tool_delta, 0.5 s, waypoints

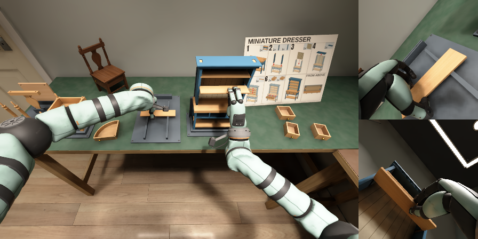R 165 310 385, 0 -9 100, -5 -99 -9, 0, tips 13 34 105, 18 47 105, 4 46 106. L -111 498 473, -1 100 1, 0 1 -100, 30, tips 13 -10 91, 13 -69 91, 5 -37 62. Base. Camera 521, 0 75 66, 100 0 0

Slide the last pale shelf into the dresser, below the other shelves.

R500500500t502515494i499491497m500493496 L502500505500500500490t501493500i501508500m500500500 B500500500
